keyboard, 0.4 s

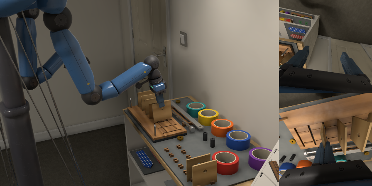R 63 681 1552, 16 99 6, -33 0 94, 5. L -343 636 1912, 32 94 11, -34 0 94, 94. Base. Camera 814, -2 37 93, 100 7 0

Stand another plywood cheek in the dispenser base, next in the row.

R> f7 w1 x5
